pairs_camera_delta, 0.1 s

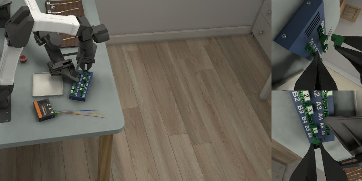R -221 -88 1628, -7 45 89, -99 -16 1, 14. L -260 -49 1637, 43 90 -11, 40 -30 -87, 0. Camera 1248, 9 -66 -75

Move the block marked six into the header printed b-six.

R: position x=+0 y=+4 z=+8 rotation rx=-0.1 ry=-0.4 rz=+0.3 grip=-10 | L: position x=+0 y=+0 z=+0 rotation rx=+0.0 ry=+0.1 rz=+0.2
